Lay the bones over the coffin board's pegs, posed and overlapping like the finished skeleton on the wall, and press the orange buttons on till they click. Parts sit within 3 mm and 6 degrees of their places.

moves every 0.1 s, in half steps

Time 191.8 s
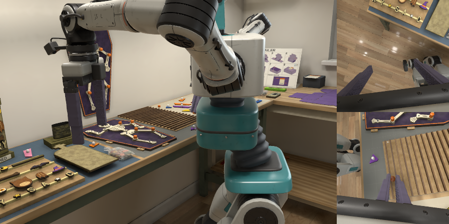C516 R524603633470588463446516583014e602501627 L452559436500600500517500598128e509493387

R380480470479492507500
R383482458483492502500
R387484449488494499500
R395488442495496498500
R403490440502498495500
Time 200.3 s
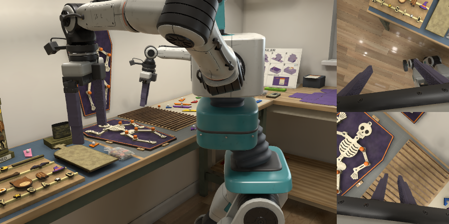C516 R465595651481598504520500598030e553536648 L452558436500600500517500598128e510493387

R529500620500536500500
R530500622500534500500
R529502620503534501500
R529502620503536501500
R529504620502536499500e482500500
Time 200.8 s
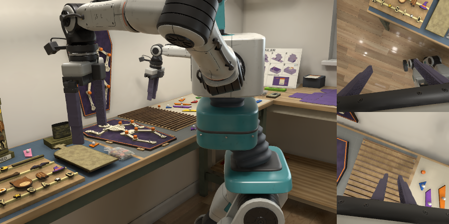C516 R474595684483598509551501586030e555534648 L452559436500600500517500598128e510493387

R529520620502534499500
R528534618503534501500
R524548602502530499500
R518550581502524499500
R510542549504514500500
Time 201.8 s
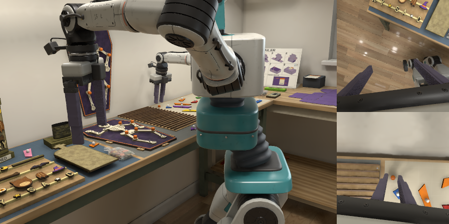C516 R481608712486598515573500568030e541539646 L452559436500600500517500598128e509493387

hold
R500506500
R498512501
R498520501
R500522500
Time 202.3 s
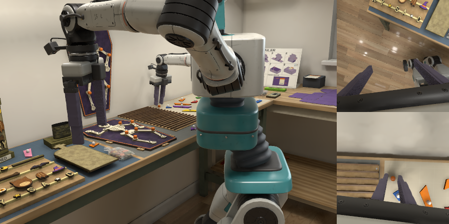C516 R481611712486598515573500568030e540540646 L452559436500600500517500598128e509493387

R503518501
R500512500
R500508500
R500504500
hold
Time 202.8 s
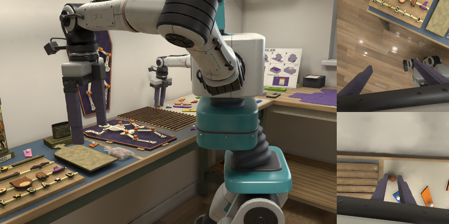C516 R481614712486598515573500568030e539542646 L452559436500600500517500598128e509493387

R499500498500500500470
hold
hold
hold
hold
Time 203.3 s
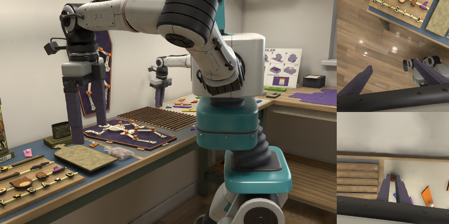C516 R481614712486598515573500568015e540542646 L452559436500600500517500598128e509493387

hold
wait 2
R500486500
R500470500
R498446496
R492428489
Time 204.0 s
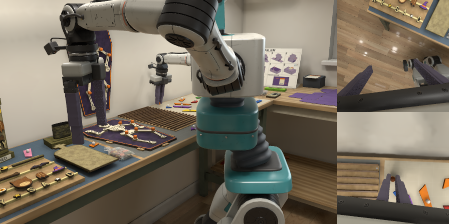C516 R481607712486598515573500568015e541539646 L452559436500600500517500598128e509493387

R481432465
R470448439
R455474415
R447492399
R443500392
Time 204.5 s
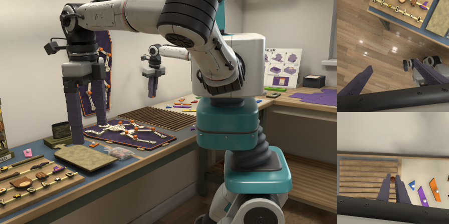C516 R471596694487598516573499568015e546537648 L452559436500600500517500598128e509493387

R443500392e486502498
R445502391
R443502392
R444502394
R444500394
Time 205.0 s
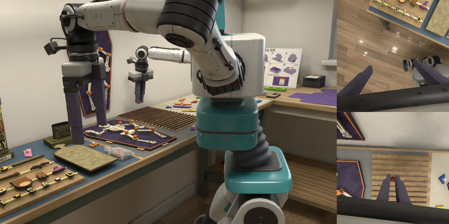C516 R456596665486598515573500568015e539539646 L452559436500600500517500598128e509493387

R444500394
R443500392
R443500392e434510474
R444502394
R444502394
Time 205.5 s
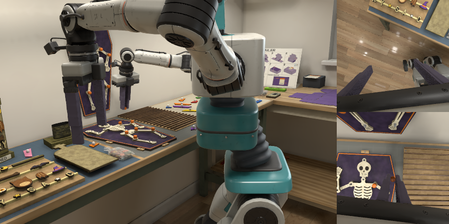C516 R441596635487598515573499568015e522544639 L452558436500600500517500598128e509493387

R444504394
R445516396
R447528399
R454536411
R463538429
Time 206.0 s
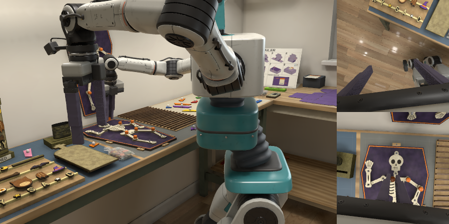C516 R426601608487598515573499568015e504548625 L452559436500600500517500598128e509493387

R478532458
R491518482
R498508496
hold
R500500500
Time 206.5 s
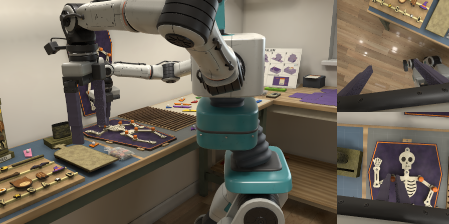C516 R423606602486598515573500568015e501551621 L452559436500600500517500598128e509493387

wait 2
R500502500
hold
R500506500
R500510500
R500512500
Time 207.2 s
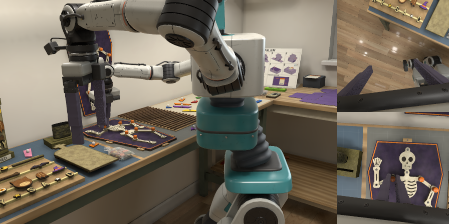C516 R423607602486598515573500568015e501551621 L452559436500600500517500598128e509493387

R500510500
R500506500
R500504500
Re499494503
hold
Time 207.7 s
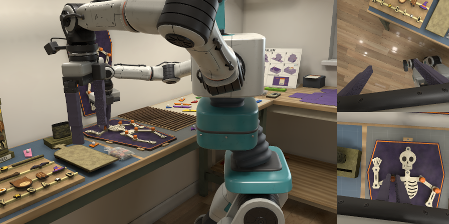C516 R423609602486598515573500568015e501551621 L452559436500600500517500598128e509493387

hold
hold
R500502500500500500510
R500502500500500500506
hold
hold
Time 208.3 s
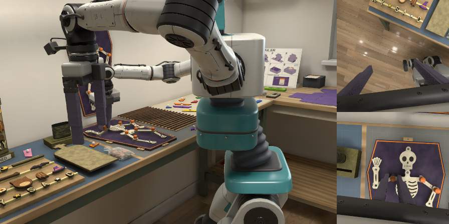C516 R423609602486598515573500568021e501551621 L452559436500600500517500598128e509493387

R498494501
R496482502
R496478505
R495486507
R492492506
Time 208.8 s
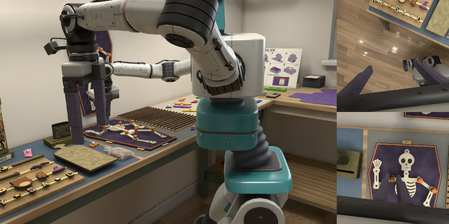C516 R422606603486598515573500568021e500550621 L452559436500600500517500598128e509493387

R495496503
hold
R501500502500500500479
hold
hold
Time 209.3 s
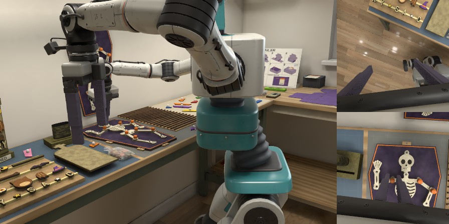C516 R422605603486598515573500568010e500549621 L452559436500600500517500598128e509493387

hold
hold
hold
R500502500
R500506500
R500510500
